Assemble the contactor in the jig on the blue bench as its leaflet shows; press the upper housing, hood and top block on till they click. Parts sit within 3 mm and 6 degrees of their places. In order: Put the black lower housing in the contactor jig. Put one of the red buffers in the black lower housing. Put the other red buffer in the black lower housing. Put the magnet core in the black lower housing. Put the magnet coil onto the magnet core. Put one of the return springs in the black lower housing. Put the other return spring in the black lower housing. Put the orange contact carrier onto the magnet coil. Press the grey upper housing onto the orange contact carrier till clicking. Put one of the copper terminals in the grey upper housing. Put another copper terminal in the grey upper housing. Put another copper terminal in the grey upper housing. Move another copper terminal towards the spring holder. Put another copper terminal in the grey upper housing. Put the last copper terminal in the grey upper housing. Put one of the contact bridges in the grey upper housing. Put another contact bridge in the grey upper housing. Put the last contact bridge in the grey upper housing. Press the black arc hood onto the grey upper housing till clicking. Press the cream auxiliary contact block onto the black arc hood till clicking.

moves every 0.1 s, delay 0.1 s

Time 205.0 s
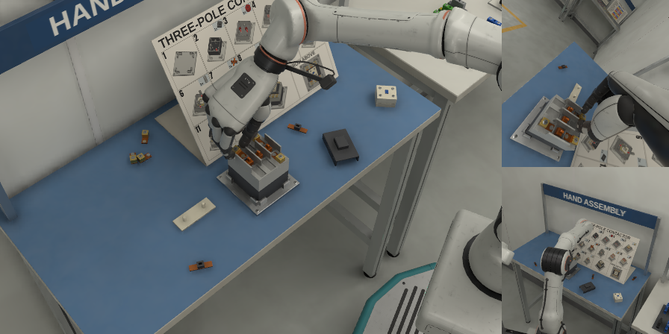C552 R492748460491599510425500434006t518548676i522587678m509563594r487559584l469558576e608666431

R501491500i499499500m500498506l501497504
R500485502498500499500m500498506l501497504
R497480504496500496500m500499505r500500503l501499503
R495481507494500494500r500500503l501500503
R495487506494500494500t501499501m500500503r500500503
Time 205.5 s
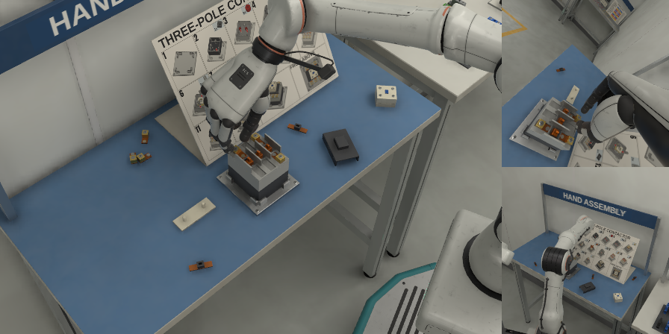C552 R491743461494600507425500434006t520546676i522587678m509560601r486558587l470554580e606666432

R497493505495500496500m499501503r500500503l500500502
Rt501500500r500500503l500500502
Rr500500503l500501502
Rm500501501r500499502
hold
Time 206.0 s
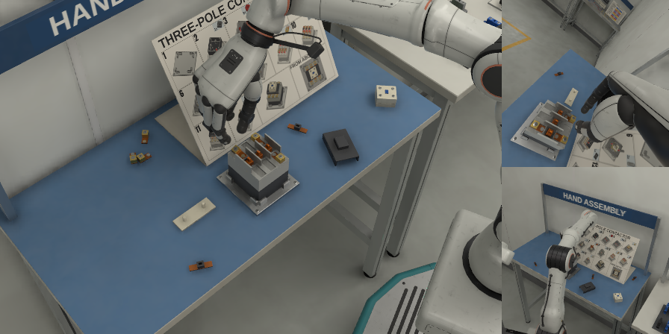C552 R490739463500600500425500434007t521546677i522587678m509561604r486558592l470555584e600669436

hold
hold
R501499499
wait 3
R501506496503499497500
R501513494505499494500m499500500
R500515494504499495500
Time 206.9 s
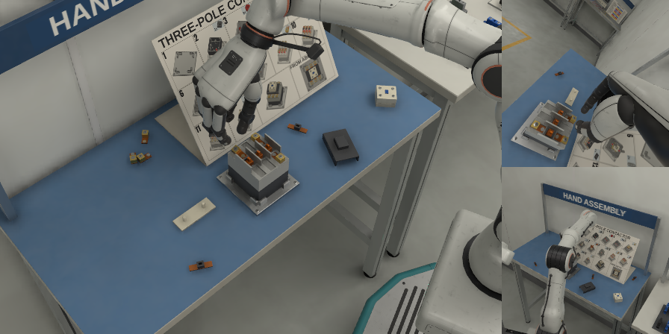C552 R490740462501600502425502434007t521546676i522587678m509562605r486557593l470555584e600669436

R501513497i501500500
R502511499501500500500
R502510500501500500500
R501505500
hold
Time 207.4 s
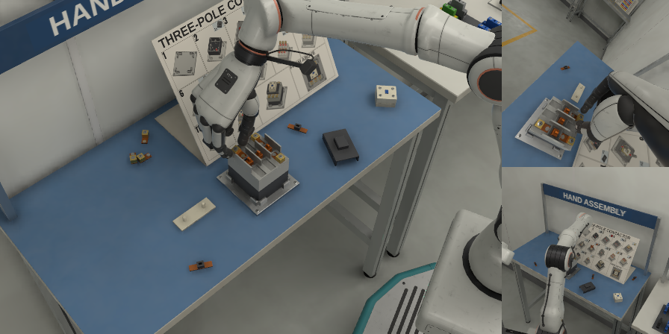C552 R490748461506600506426509433007t521546676i523587678m508562605r486557593l470555584e598670435

hold
Rt500502500i500497500
Rt500504500i500495500
hold
Rt500504500i501495500
Rt500501500i501494500
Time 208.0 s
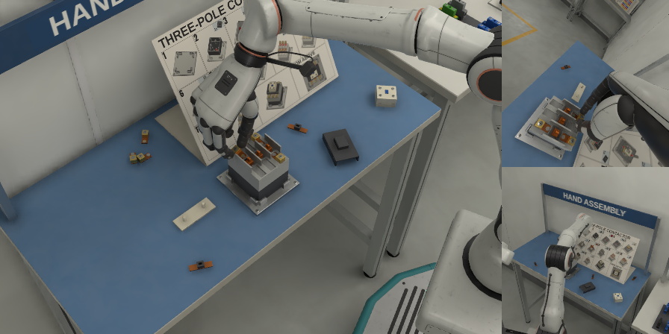C552 R490748461506600506426509433002t521549676i523583678m508562605r486557593l470555584e598670435

Rt500502499i500496498m500500499r500500499l500500499
Rt500503499m500500496r500501497l500501497
Rt501507499i500495499m501500495r500500496l501500496
Ri500496500r500500496l501501496
R501499500t500505499m501500496r500501496
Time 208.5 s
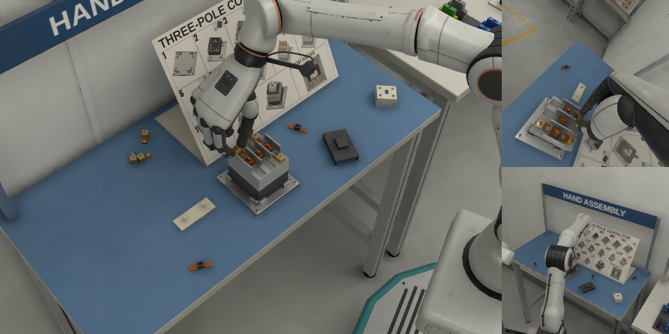C552 R490748461506600506426509433001t521549677i523581678m508562602r486558591l470556582e598670435

R500500500i500495498m500500497l500501498
R500500499
hold
R502500500498500503500
R502500501496500505500
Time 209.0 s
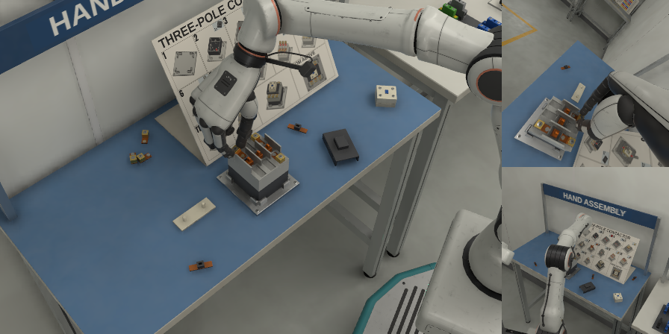C552 R490748460506600506426509433001t521549677i523580678m509562598r486558587l470557579e598670435

R502500502
R502500501498500501500
hold
hold
Rt501504499i501497499m500500499r500500499
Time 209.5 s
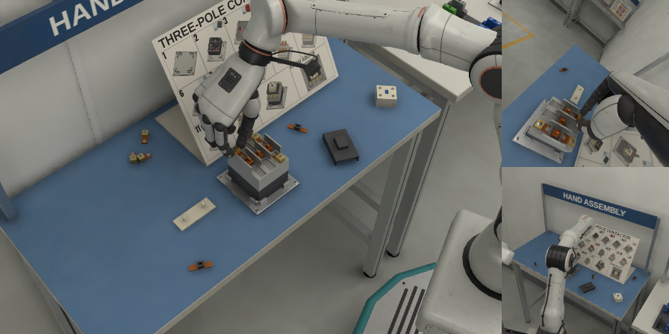C552 R490748461502600502426503433001t521549677i523581678m509562598r486558587l470557579e599669436

Rt500501500i500499500
Rt500499500i500501500m500500501r500500501
Rt500498500m500500501r500500501
R501501500t500497500i500502500
Rt500497500i499503500
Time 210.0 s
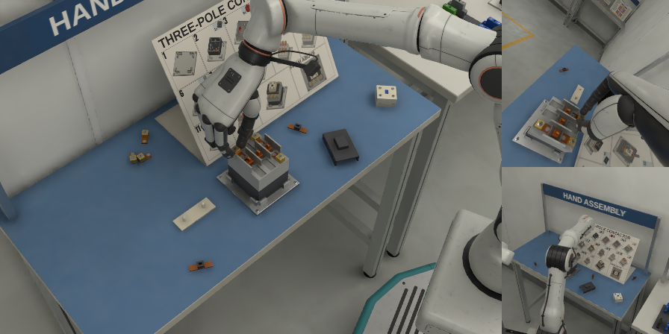C552 R490748461502600502426503433003t521548677i523582679m509562599r486558587l470557579e599670436

R501500500t500494500i499507500m500500501r500500501l500500501
Rt500493500m500500503r500500503l500500502
Ri500504500m500499504l501498504
Rm500499504r499500503l501498504
Rt501497501m500500503r499500503
